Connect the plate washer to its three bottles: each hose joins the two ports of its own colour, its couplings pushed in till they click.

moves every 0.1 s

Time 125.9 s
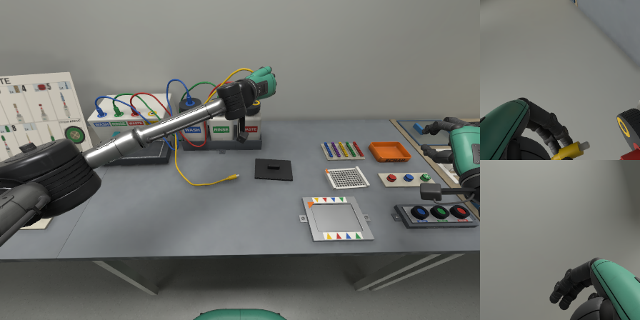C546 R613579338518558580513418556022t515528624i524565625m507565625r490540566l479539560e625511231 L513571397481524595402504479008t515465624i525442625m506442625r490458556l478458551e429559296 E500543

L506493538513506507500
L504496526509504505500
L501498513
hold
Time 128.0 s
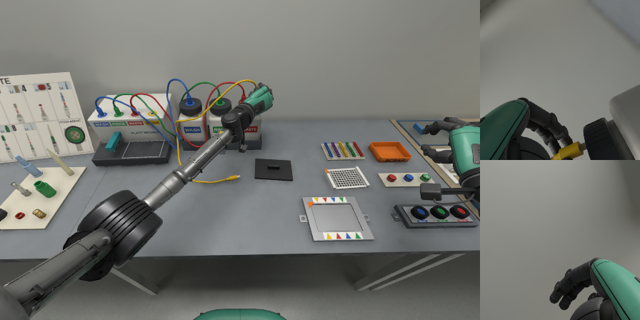C546 R613579338518558580513418556022t515528624i524565625m507565625r490540566l479539560e625511231 L515586407486507599402515485008t515465624i525442625m506442625r490458556l478458551e451580286 E500543

L500509500e509504495
L500508499e511506493
L498511499e511507492
L498510500e508505494
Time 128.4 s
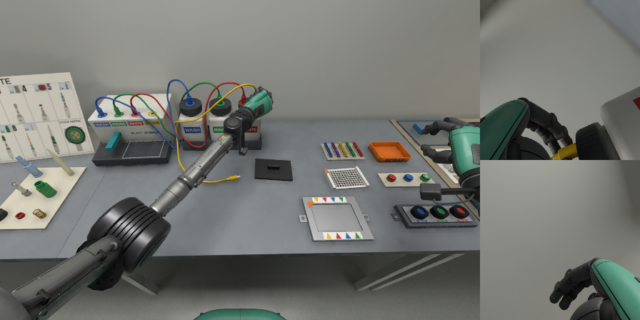C546 R613579338518557580513418556022t515528624i524565625m507565625r490540566l479539560e625511232 L515588407486506599402516485008t515465624i524442626m505442625r490458556l478458551e456582283 E500543

L498509501498500501500e503502497
Le500501499
hold
hold
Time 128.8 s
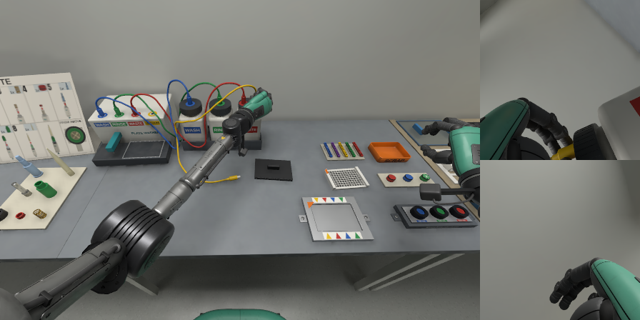C546 R613579338518557580513418556022t515528624i524565625m507565625r490540566l479539560e625512232 L515589407487507599402516486008t514465624i524442626m505442625r490458556l478458551e457582283 E500543

hold
L496509501t504471487i496517494m500513494r499499500
L494513501t508456473i494525488m499521488
L493516502t510449462i493531483m499526483
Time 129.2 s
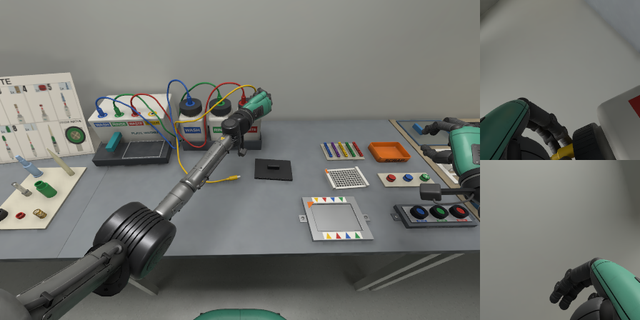C546 R613579338518557580513418556022t515528624i524565625m507565625r490540566l479539560e625511232 L515589407487506599402516486007t514463623i525441626m506442625r490457556l478458551e457583283 E500543

L493519502t510449462i493532482
L492522503m498527483
L491524503t511449462i492533482
Lm499529482
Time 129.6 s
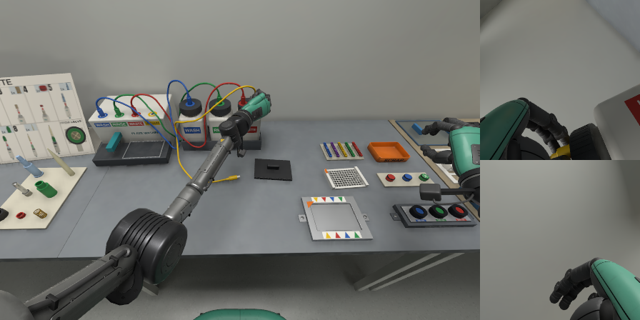C546 R613579338518557580513418556022t515528624i524565625m507565625r490540566l479539560e625512233 L514591408488505599402516487006t513461623i524440626m505440625r490457556l478458551e463583281 E500543

hold
hold
hold
L492519502
L493516502t510452467i493532484m499528483e494503500
